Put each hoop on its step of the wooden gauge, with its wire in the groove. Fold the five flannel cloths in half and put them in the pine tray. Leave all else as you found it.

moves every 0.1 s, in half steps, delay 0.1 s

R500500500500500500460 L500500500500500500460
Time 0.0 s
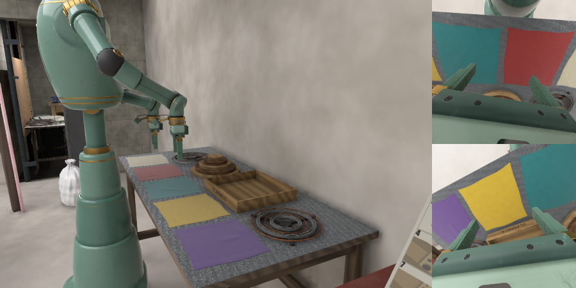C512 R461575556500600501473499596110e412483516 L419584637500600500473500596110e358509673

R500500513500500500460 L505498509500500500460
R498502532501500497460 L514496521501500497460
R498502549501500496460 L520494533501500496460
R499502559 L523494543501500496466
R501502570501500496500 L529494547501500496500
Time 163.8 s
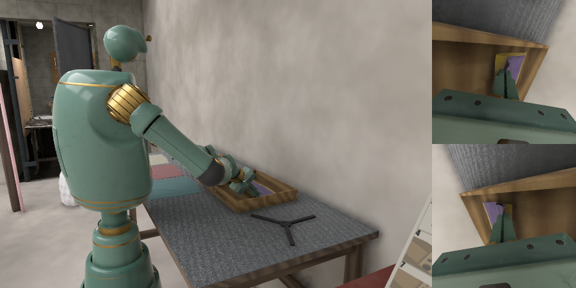C512 R545622563564571530436571470002e496568476 L524622606564571531564429531002e426569622

R497502499
hold
hold
R496500499 L497498499
R495500498 L495498498
R492500496500502500500 L492500496
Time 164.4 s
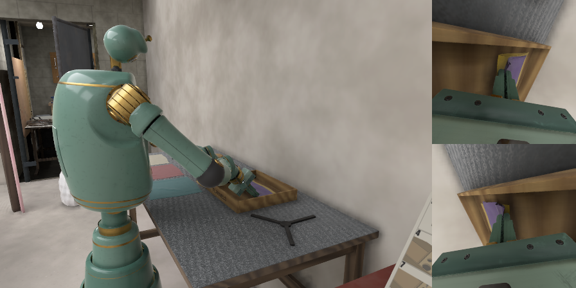C512 R544622562564571530436571469002e496569476 L524622605564571531564429531002e425570622

R494500496500502500514 L493500498500502500514
L496500499
hold
R498498501
L497498499
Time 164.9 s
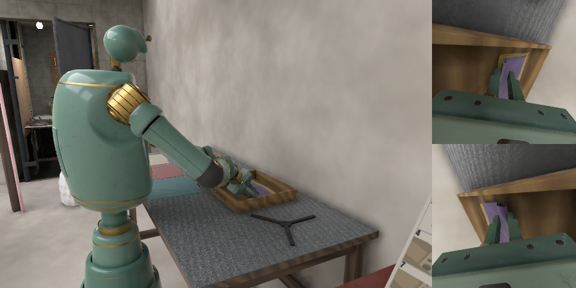C512 R543622561564571530436571470016e496569475 L522622605564571530564429530016e424570623

R490494497 L490492495
R482488491 L483486493
R477480489 L478482491
R475478488 L475478488
R473474488 L474474486
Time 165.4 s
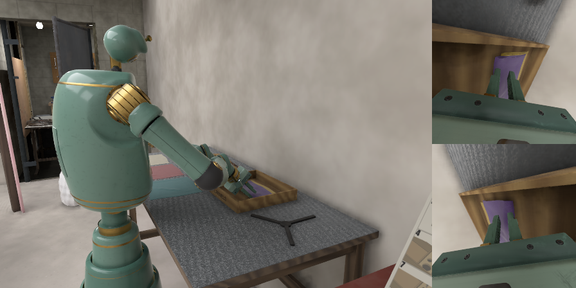C512 R538619559564571530436571470016e495570472 L518619603564571530564429530016e421571625

R473472488 L473472488
R475470488 L475470490e489498510
R477470489 L477470489e493496509
R482474491 L482474491
R487478494 L487478492
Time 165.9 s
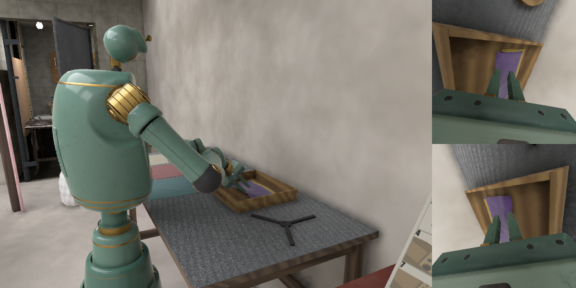C512 R532612557564571530436571470016e494570468 L512612600564571530564429530016e418571627

R492488496 L492488496
R497496499 L497496499
hold
hold
hold
R488496502498500507529 L488498502498500505529
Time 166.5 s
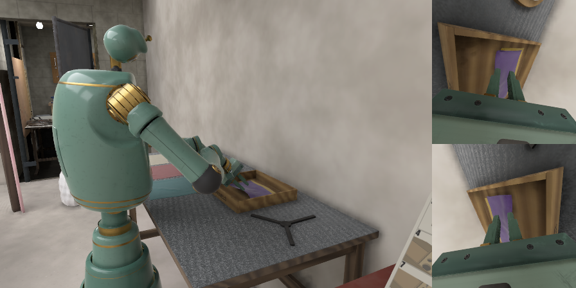C512 R531610556564571530436571470016e494570467 L510610599564571530564429530016e417571627

R475494502496500512500e503498508 L477494502496500512500
R466492501493500515500e502498512 L467492503493500517500
R462494500491500518500e499502515 L463492502492500520500
R458494500490502520500e496506520 L456494502490500520500
R452494502489502523500 L454494503489500523500
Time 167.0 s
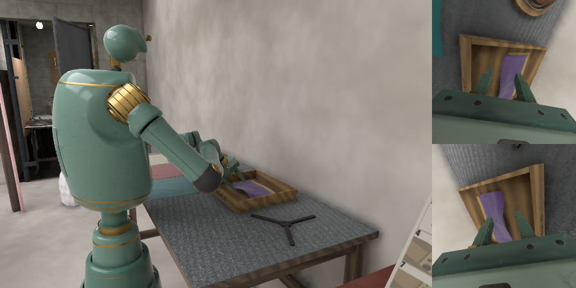C512 R522608556553581525426559466045e494571470 L502608600553581525574441534045e415570630

R450494502488500525500 L450496502488502525500
R448496501488500527500 L448496503488502527500
R445500500488502527500 L446500504488500527500
R446502502488502525500 L448502503488500527500
R446504502488502525500 L446504504486500528500
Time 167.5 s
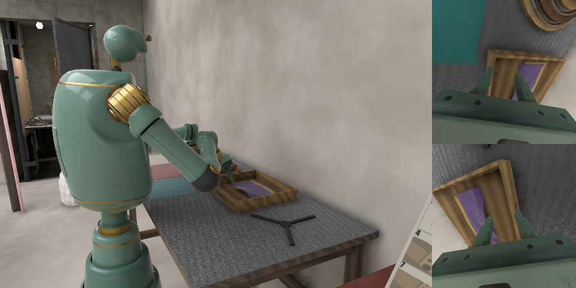C512 R510607557535592517416538462045e492572476 L490607601535592516584461538045e412568634

R445504500488502527500 L446504504486500528500
R447506499488502525500 L448504503488500527500
R451506500487500524500 L452506502490500525500
R454506501489500523500 L454508503491500522500
R458506502490502520500 L458508502490500520500
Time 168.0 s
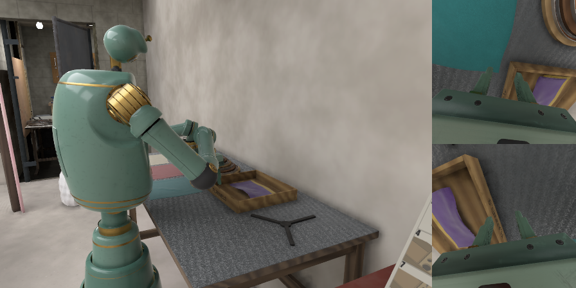C512 R495609557511599505409512460045e491573484 L475609602511599505591488540045e409564639

R464506500491502518500 L465506502491500518500
R470506500494500515500 L471504502493500515500
R481504500497500510500 L482502502497500510500
L494502500499500504500
hold
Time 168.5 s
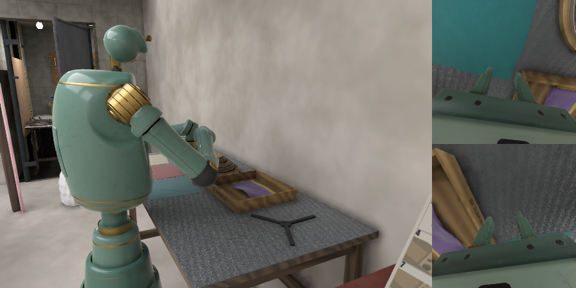C512 R488610557500600500408500460045e491572486 L469610602500600500591500541045e408562641

hold
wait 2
B499502500
B497508500
B493516499
B489523499
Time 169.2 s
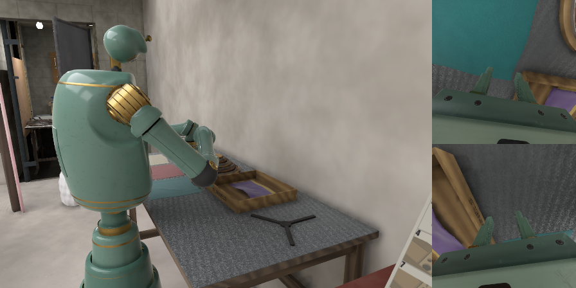C512 R488610558500600501408500460045e490572487 L468610603500600501591500541045e407562642

B486530498
B484535498
B482539498
B480541498
B481541498
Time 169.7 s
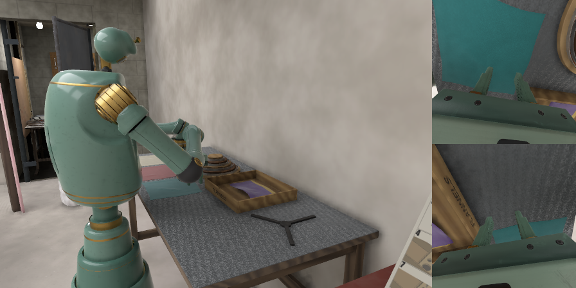C512 R474610569500600501408500461045e476572498 L455610614500600501592500540045e394562653

B482540498
B483536498
B485531498
L499498498 B488525499
B492517499
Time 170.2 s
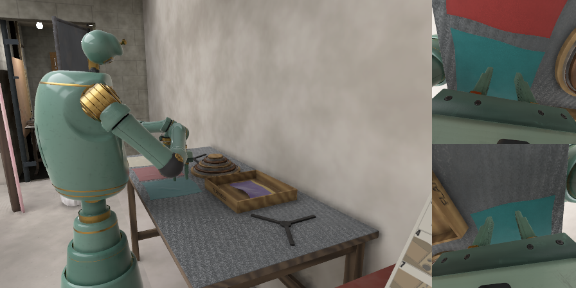C512 R457610582500600500408500461045e459572511 L438610628500600500592500539045e378562667

B496508499
hold
hold
hold
hold
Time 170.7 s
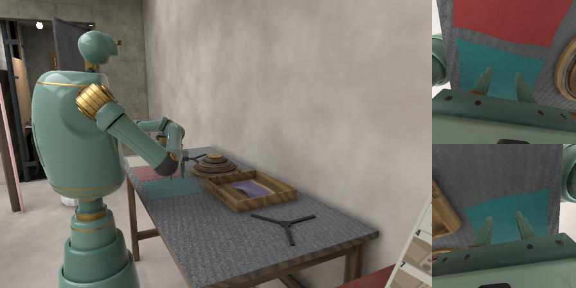C512 R454610585500600500408500461045e455572514 L435610630500600500592500539045e374562670

R498508501 L498510501
R498520501 L497520499
R498528501 L497526497
R498530501500498500500 L497530499
R498532501 L496536499
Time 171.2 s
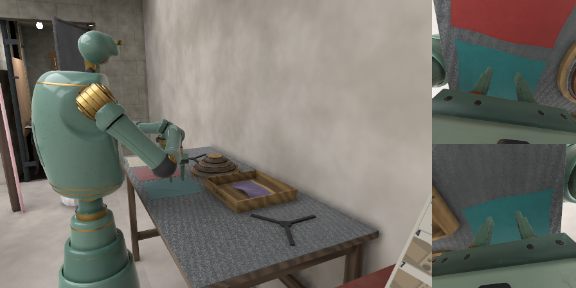C512 R453615585500600500408500461045e452575514 L434614630500600500592500539045e373564669

R498536501500498500500 L495538498500498500500
R498538501 L497538497
R498538501 L500538500
R500534500 L498536501499500498500
R500532500 L498534501
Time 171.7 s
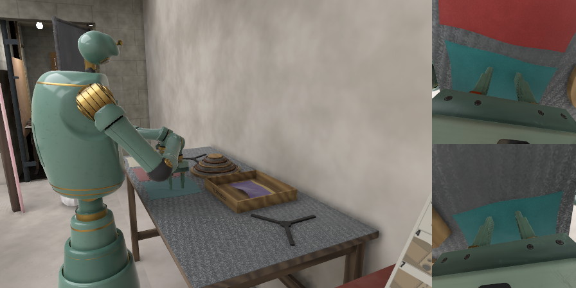C512 R453624586500600500408500460045e449577514 L434624630499600500592500540045e371568666

R500528500499498498500 L500528500
R500522500 L500522500
R500512500 L500512500
hold
R500506500 L499506498
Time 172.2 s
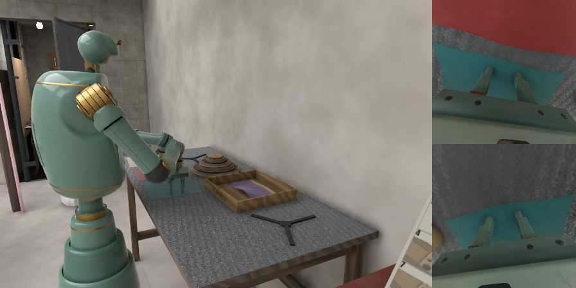C512 R453629586500600500409500459045e447579514 L433630630500600500592500540045e369570664

hold
R500506500500500500490 L499506498500500500490
R500506500500500500490 L500506500498500501490
hold
hold
R500506500500500500491 L498506501500500500492
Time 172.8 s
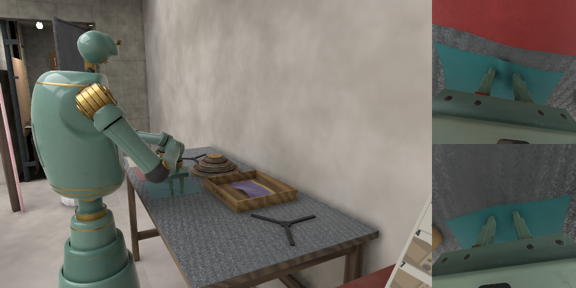C512 R453629586500600500409500459036e447579514 L433630630500600500592500540036e369570664

hold
R502506499500502500492 L498506501500500500492
hold
R501506497500500500492 L500506500501500502490
hold
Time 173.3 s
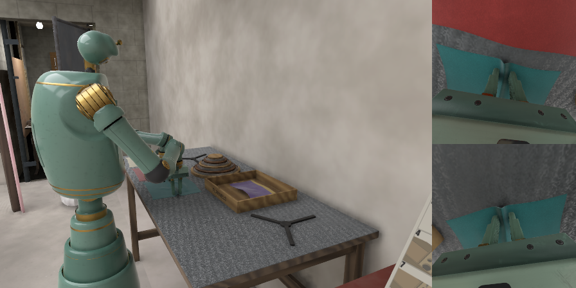C512 R453629586500600500408500460021e447579514 L433630630501600500592499540021e369570664

R502506499500500500493 L500506500500498500496
R502506499500500500493
L498506501498500501495
R502506499500500500495
hold
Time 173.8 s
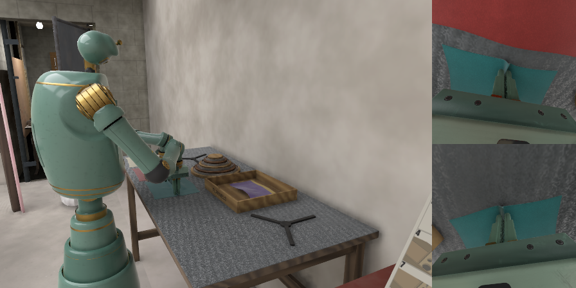C512 R453629586500600500409500459004e447579514 L433630630500600500592500540002e369570664

hold
hold
hold
R502496499 L500494500500500500500
R502484499501500497500e497502499 L500484500
R501472502 L501472502501500497500
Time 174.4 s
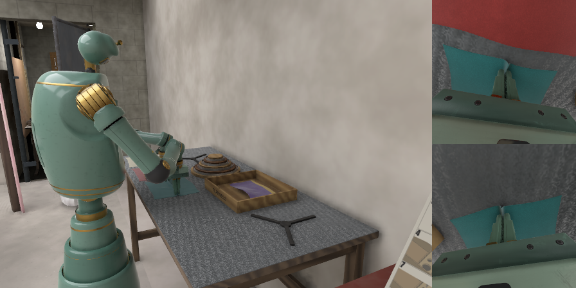C512 R453628586501600500409501459002e447579514 L434629630500600500592500540002e369570665

R498466501501502497500 L500466500
R501462502 L501464502501500497500
R503460501501500497500 L501462502501500497500e503490508
R503458501502500493500 L503458501502500495500
R504456501503500490500 L504454501504500492500
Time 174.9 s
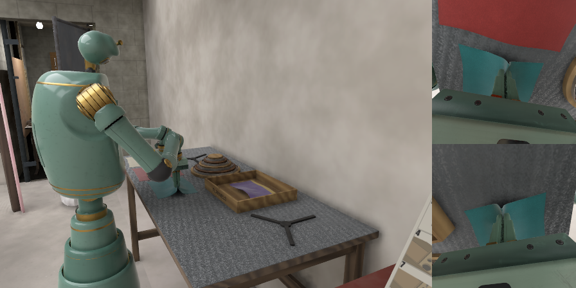C512 R453618586504600502408505460002e449577514 L434619630504600501591496540002e370567668

R508452499506498487500 L508452499506500487500
R512450498507498485500 L512452498507500485500
R516448497507500483500 L516450497507500485500
R520448495507500483500 L518448496507500485500
R521450495507500483500e517486494 L520448495509498482500
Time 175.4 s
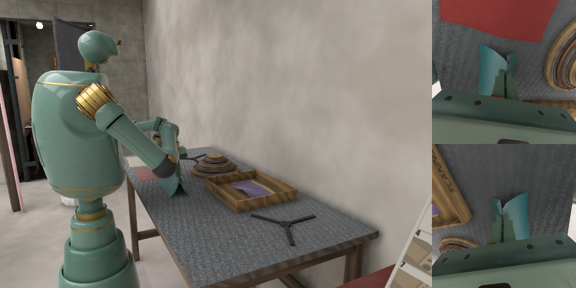C512 R457604586518598508411520460002e455572512 L437605630517598507590481540002e372562671

R523454494507500483500 L521452493509498482500
R526456495507500483500 L523456492509500482500
R528460495509498482500 L525462493509500482500
R531466491509498482500 L529464492507498483500
R535468490507498483500 L533466491509498482500e525504487
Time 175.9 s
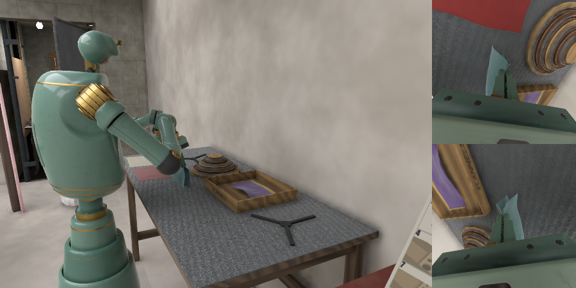C512 R464593584533593516415537461002e459569509 L444594628533593515585464539002e376560670

R537470489507500483500 L536468488509498482500e526506483
R538472489507500483500 L538472487509500484500e528506482
R540474488507498485500 L538474487507500485500
R540476488507498485500 L538478487506498485500
R538480489506500487500 L537480489506498485500
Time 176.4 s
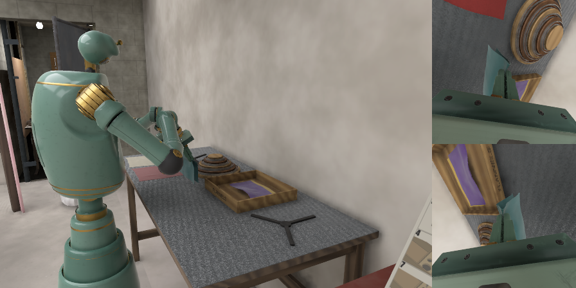C512 R473587581545587521421550463002e461567505 L453587625544587521579451537002e382561667

R535484490504500488500 L534482488506498487500
R533486491505498490500 L532484489506500487500
R528490490505498490500 L528488490505500490500
R517494494 L516492492
hold
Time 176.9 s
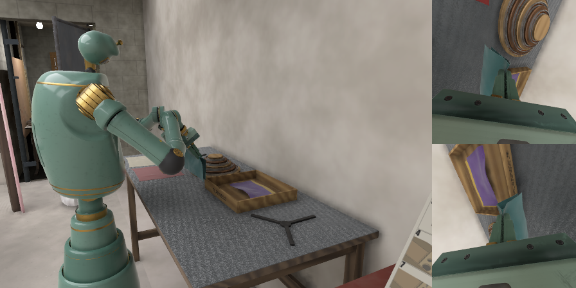C512 R482583579553581525427559465002e462565499 L461583622553581525573442535002e389562662

hold
hold
hold
L500500500
hold
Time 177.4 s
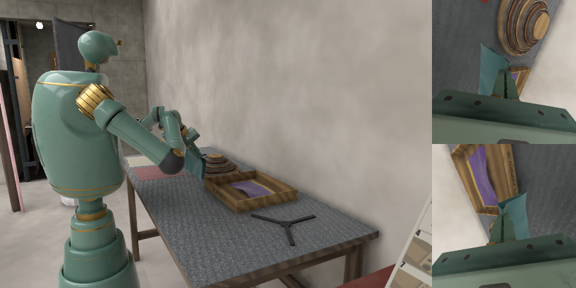C512 R482583579553581525427559465002e463565498 L461583622553581525573441535002e389562662

hold
B501498500
B505490500
B511478501
B516467502
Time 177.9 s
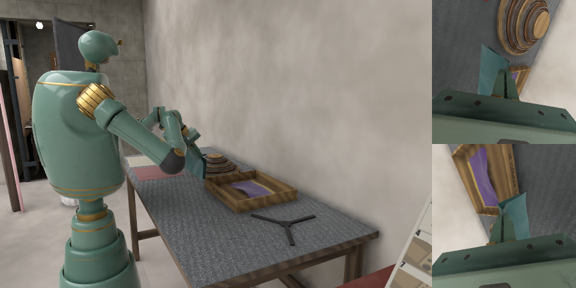C512 R485583576553581525427559465002e466565495 L464583619553581525573441535002e393562659

B520457503
R503500497 B523452503
B525449503
B524451502
B523453502
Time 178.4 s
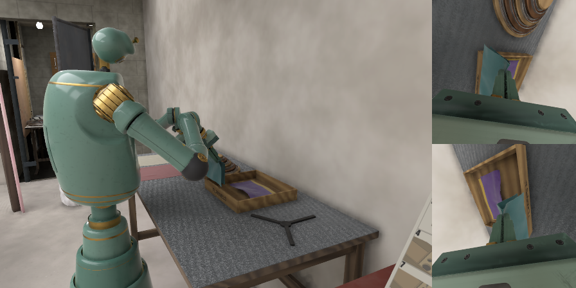C512 R507583559553581526428559464002e488565478 L486583602553581526573442536002e413562642

B519461502
B514471502
B508484501
hold
hold
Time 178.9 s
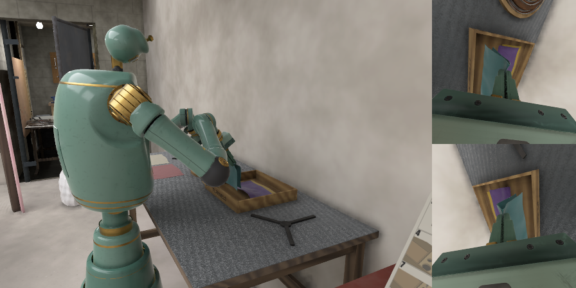C512 R518583551552581526428559464002e499565470 L497583594552581526573442536002e424562633

hold
hold
hold
hold
hold
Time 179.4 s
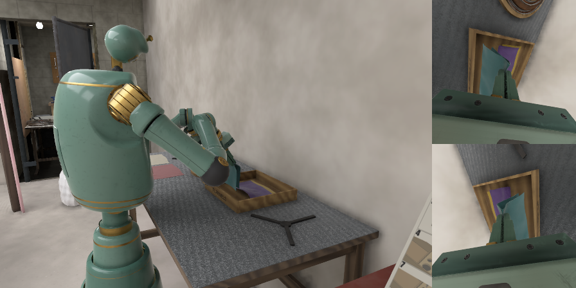C512 R518583551553581526428559464002e500565470 L496583594552581526573442536002e424562633

hold
hold
hold
hold
hold
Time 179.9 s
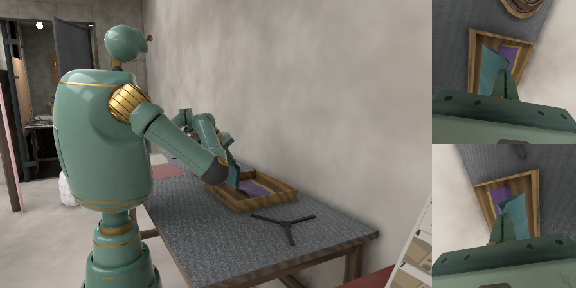C512 R518583551553581526428559464002e500565470 L496583594552581526573441536002e424562633

hold
hold
hold
hold
hold
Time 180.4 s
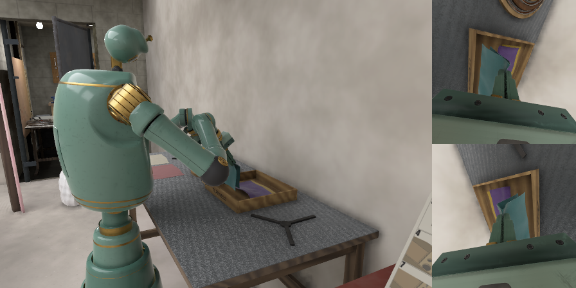C512 R518583551553581526428559464002e500565470 L496583594552581526573441536002e424562633

hold
hold
R513500506501500497500 L513500506501500497500
R526500514 L526500514
R536500519502500495500 L536500519502500495500
R543500521504500494500 L543500521504500492500
